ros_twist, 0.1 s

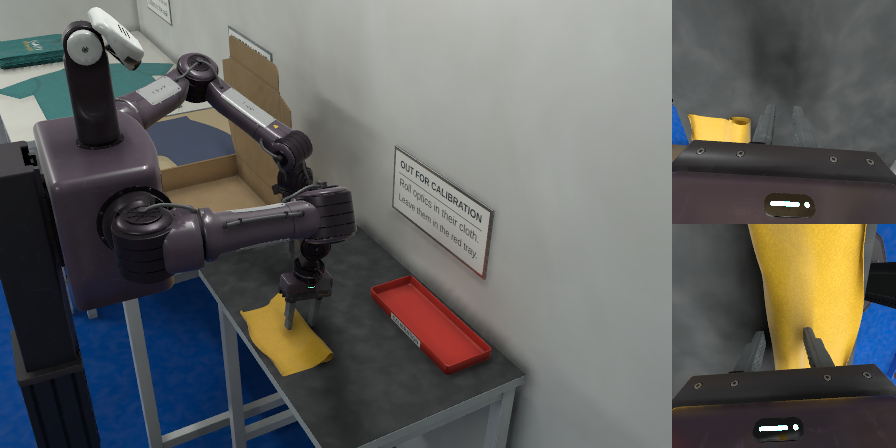R 416 -3 25, -17 -1 -98, -98 -3 18, 48. L 486 179 81, -1 0 -100, 100 4 -1, 21. Base. Camera -67 -1209 1049, 37 78 -51, 90 -43 0

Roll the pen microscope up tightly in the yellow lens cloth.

right_twist: {linear: {x: -0.005, y: 0.005, z: -0.003}, angular: {x: 0.00, y: 0.00, z: 0.00}}
right_gripper: {position: 0.048}
left_twist: {linear: {x: 0.004, y: 0.004, z: -0.001}, angular: {x: 0.00, y: 0.00, z: 0.00}}
left_gripper: {position: 0.021}
cmd_vel: {linear: {x: 0.000, y: 0.000}, angular: {z: 0.00}}
